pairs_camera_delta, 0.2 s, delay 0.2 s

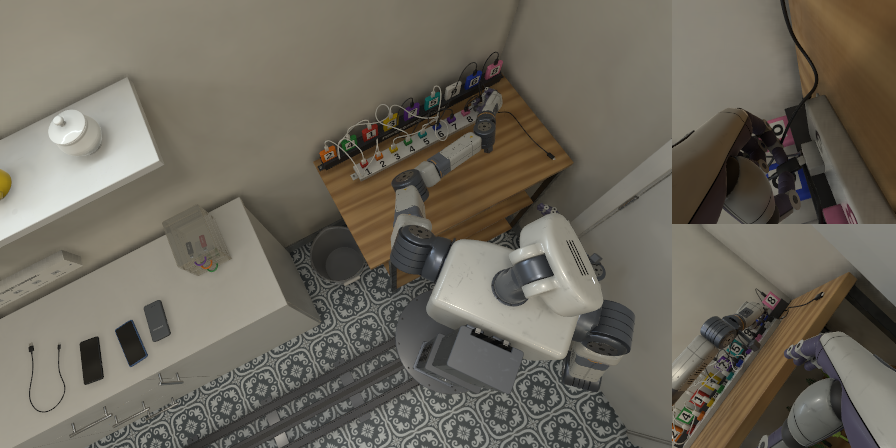R 668 -7 1413, -91 -34 22, 39 -89 23, 96, tips 15 -12 123, 21 106 124, 4 106 125, -13 107 122, -28 104 102. L 520 -464 1545, -33 -64 69, -86 50 5, 2, tips 18 -34 106, 19 -57 109, 6 -44 65, -10 -43 57, -22 -42 52. Base. Camera 2256, -13 -31 -94

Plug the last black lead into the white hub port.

R: position x=+0 y=+0 z=+0 | L: position x=+4 y=+6 z=-4 rotation rx=+0.1 ry=+0.0 rz=+0.0 grip=-2 thumb thumb_x=+0 thumb_y=-2 thumb_z=-1 index index_x=+1 index_y=+5 index_z=-2 middle middle_x=+0 middle_y=+0 middle_z=+0 ring ring_x=+0 ring_y=+0 ring_z=-1 little little_x=+0 little_y=+0 little_z=-1 | base forward=+0 left=+0 turn_left=+0.0
